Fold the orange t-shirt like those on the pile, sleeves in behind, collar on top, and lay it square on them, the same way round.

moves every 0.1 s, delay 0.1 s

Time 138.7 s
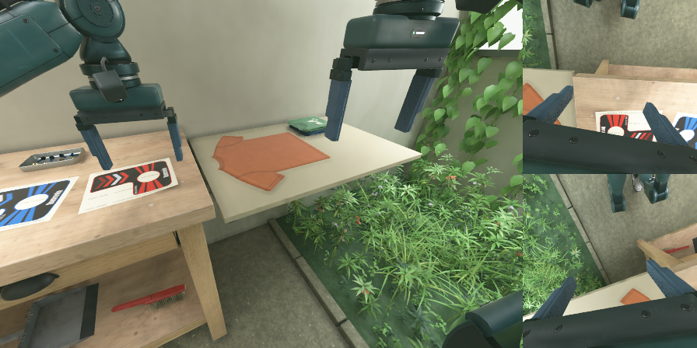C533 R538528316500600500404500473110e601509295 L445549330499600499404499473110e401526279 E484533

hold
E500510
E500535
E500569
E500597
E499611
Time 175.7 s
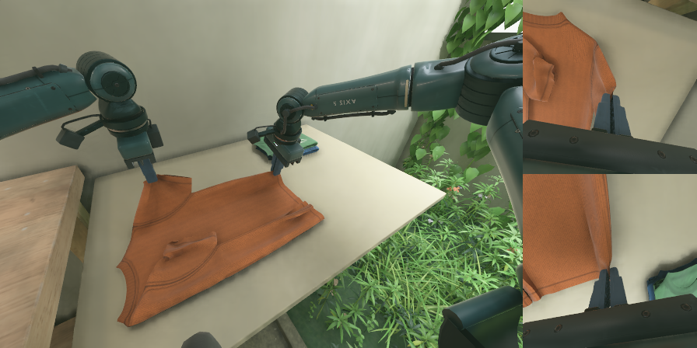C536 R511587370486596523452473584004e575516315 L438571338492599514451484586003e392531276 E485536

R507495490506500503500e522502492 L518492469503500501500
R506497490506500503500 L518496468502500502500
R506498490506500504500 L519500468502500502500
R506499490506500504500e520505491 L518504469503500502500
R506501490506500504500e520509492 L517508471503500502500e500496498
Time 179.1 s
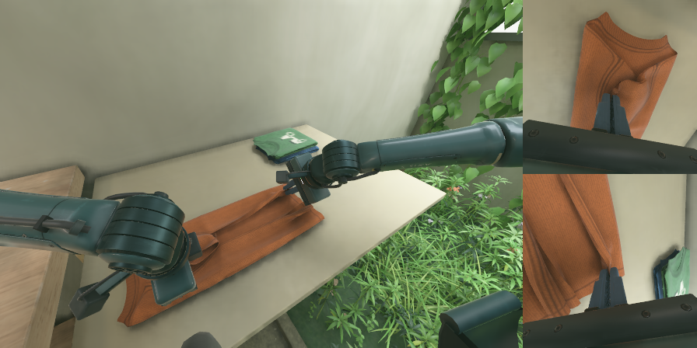C536 R519594356469579554461438568004e603529303 L460595298482593533454463581003e395536279 E485536

R502500498498500498514 L502501496500500500507
R502501498496500498505 L502500496498499499500
R501501498495500497507 L502500496497500498514
R501500498494500496500 L502501497496500498500
R502499497493500496500 L502501497496500498500
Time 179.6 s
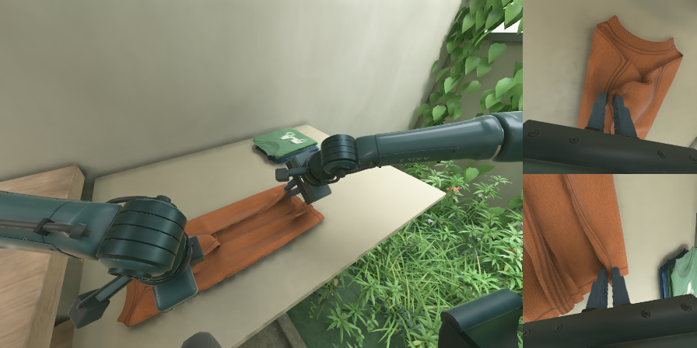C536 R520594355473584547458446573016e601527304 L461595296483594530454466582018e396536280 E485536

R502500497492500496500 L503500496495500497500
R502501496491500495500 L504500493494500496500
R503501495491500494500 L505501492493500496500
R503501495490500494500 L505501492493500496503
R504501496490500494500 L505501491494500496500
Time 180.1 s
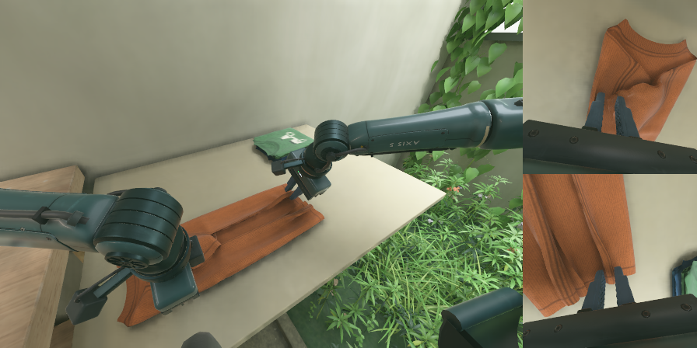C536 R521594353480592535454460579016e598524305 L463596293488597521452476584018e395538279 E485536

R503501495490500494503e487492506 L504501492494500496503
R503500495490500494500e487492506 L504500493493500496500
R503499497491500494503e488495506 L503499495493500497500
R503496499492499494500 L501496497495499497500
R503491501493497495504 L500491498496497497505
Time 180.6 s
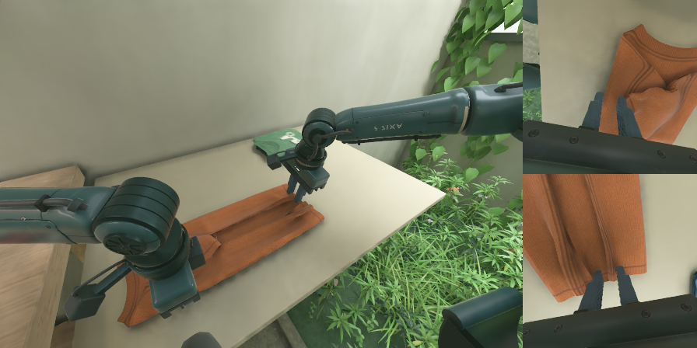C536 R522594350490598517451481585022e593521309 L465596289495600508451490586022e393540278 E485536

R503483502493496495500 L498484498497496498500
R505477504494496496504 L498478498497496498503
R505473506494496496500 L497473499497496498500
R505473506494497496500 L496472499497496498500e497485494
R503483504496498497500 L498482499e498488496
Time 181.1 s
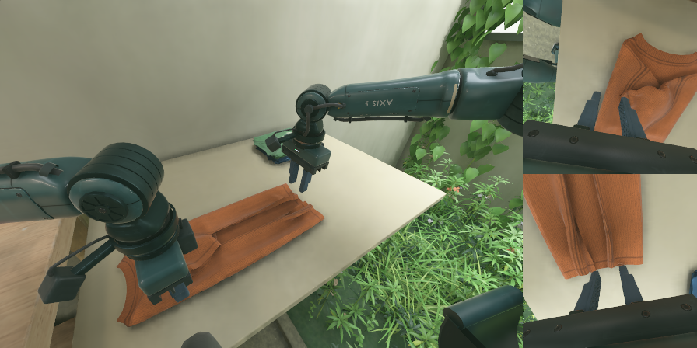C536 R524584352497600503444496583030e588518310 L465586288499600502445498583030e391536276 E485536

R501494502
L500500500
R500500500
B500500499
B502500490
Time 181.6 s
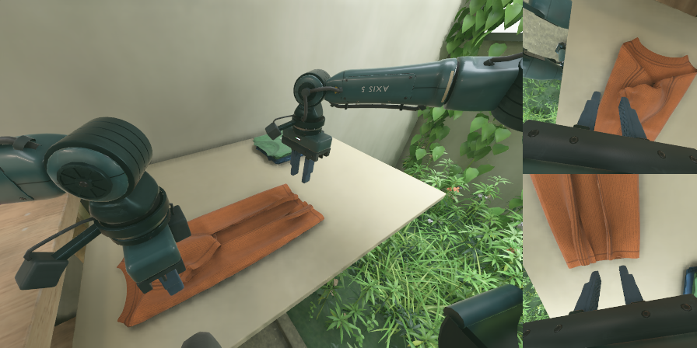C536 R525580353500600500443500582030e586517310 L464582288500600500443500582030e390534275 E485536

B506501476
B508502467
B507502471
hold
hold
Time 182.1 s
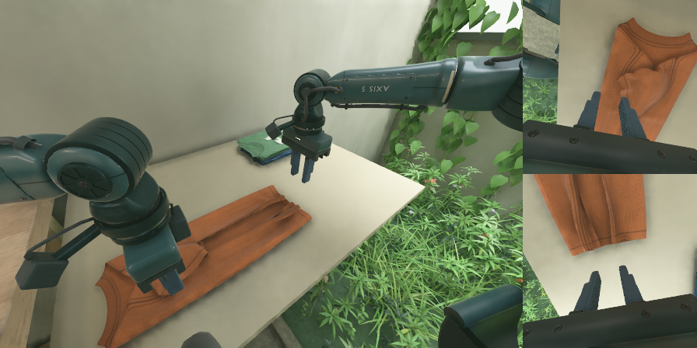C536 R525580353500600500443500582030e586517310 L464582288500600500443500582030e390534274 E485536

hold
hold
hold
R493500507499493500500 L512499508503495499500
R487501514498487500500 L524499516506491498503
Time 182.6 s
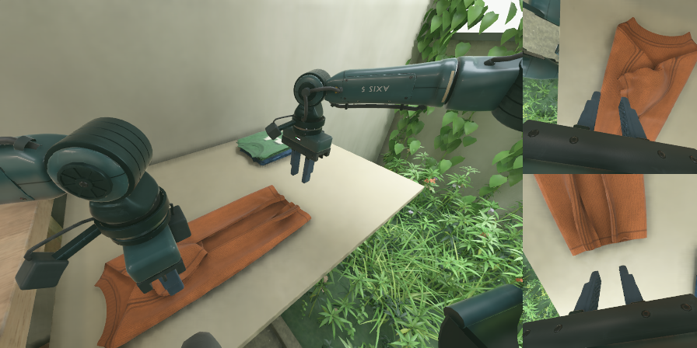C536 R525580353500600500442500581030e586517310 L464582288500600501442499582030e390534275 E485536

R485502517497484499500 L528499519507489498500
R485502516497484499503 L528499519507489498500
R485501515497484500500 L528499519507489497500
R487502513497484500500 L527499519507489497503
R489502511498484499500 L527499519507489498500
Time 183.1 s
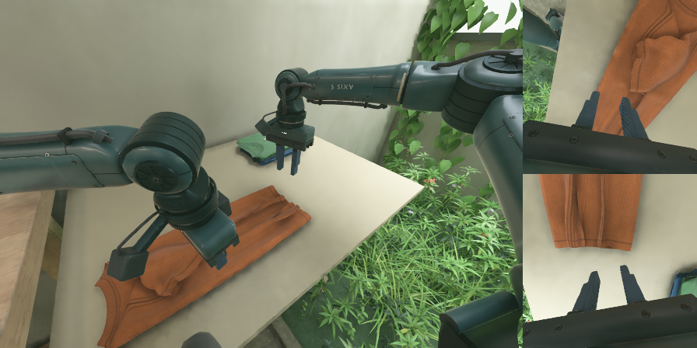C536 R516580362501600493419505558033e572520317 L481581299503599515425492566036e405531285 E485536

R490502509498484499500 L527499518507489498500
R492502506498484500500 L527499518507490497500
R494502503498484500500 L526499519507490497500
R496502500498483500500 L527500520506491497500e526495508
R497503498497482501503 L528502521505492497503
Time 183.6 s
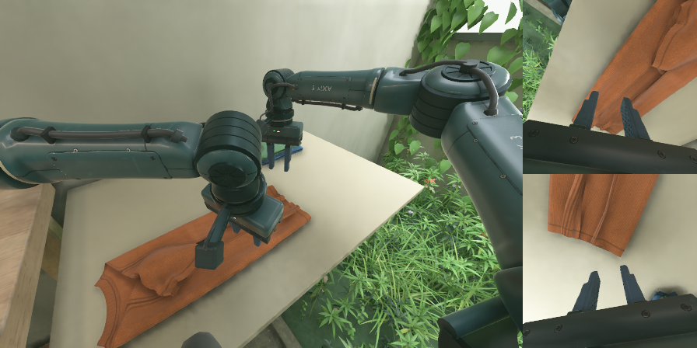C536 R513581365504599490406507534033e566523319 L494581309503596527415488551036e416529289 E485536

R496503497497482502500 L530503522505493496500
R496504497498482503500 L531504522505493496500
R496505497498482502500e497501501 L532506523505493496500
R496505497497482502500 L532507523505493496500
R495505497497482502500 L530508522505493496500
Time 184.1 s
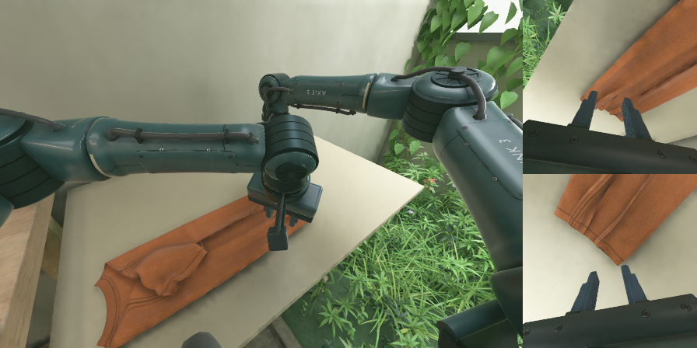C536 R510583363504599487400504499036e564525320 L511584321504593536408490537039e432530293 E485536

R496506497498482502500 L528509520505493496503
R497507497498482502500 L525509518505493496500
R497507497497482502503 L522509516505494496500
R497507498497482502500 L517510513505494496500
R498507498498483502500 L513509510505493496500
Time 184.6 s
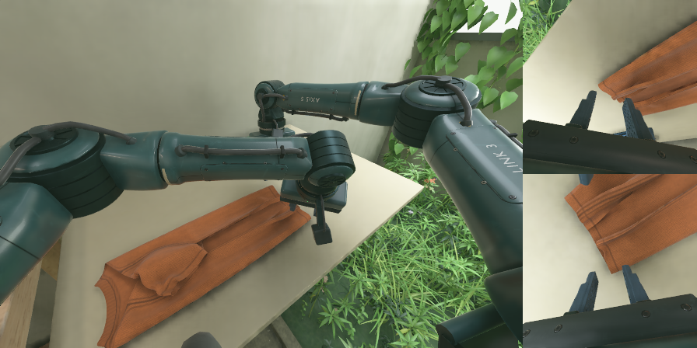C536 R508587362505598483406499466039e562528321 L525588331505589545403494524042e447534294 E485536

R499508498499486502500 L509509507
R499509498499490502500 L505510504501498499500e508503500
R499510498499492502500 L502510503e504503500
R500510498500493501500 L502509502500499499500e503503500
R501506499500496501500 L501506501
